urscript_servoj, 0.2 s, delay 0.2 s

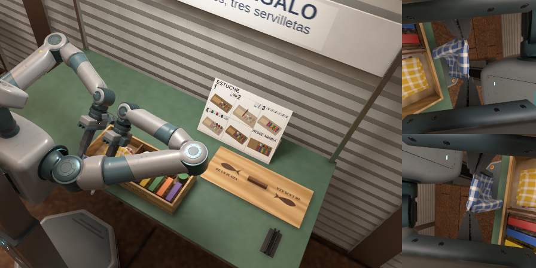R joints 103 57 -95 143 139 -89 -1, 220 -239 209, -65 4 -76, 75 -7 -65, 2. L joints 103 -1 -94 113 141 -71 10, 228 -109 210, -65 5 -76, -76 2 65, 2. Torso joints 694. Base. Camera -308 -882 1390, 59 26 -77, 49 -87 8
servoj([1.7982, 0.9942, -1.6637, 2.4941, 2.4335, -1.5516, -0.0151]) # right
rq_move(251) # right
servoj([1.7990, -0.0095, -1.6428, 1.9698, 2.4664, -1.2466, 0.1765]) # left
rq_move(251) # left
set_torso([0.694])
set_base([0.000, 0.000, 0.0000])

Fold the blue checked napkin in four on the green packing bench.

servoj([1.7043, 1.0024, -1.7063, 2.4982, 2.3037, -1.5210, -0.0357]) # right
rq_move(249) # right
servoj([1.7335, -0.0136, -1.7034, 1.9695, 2.3927, -1.2137, 0.1547]) # left
rq_move(249) # left
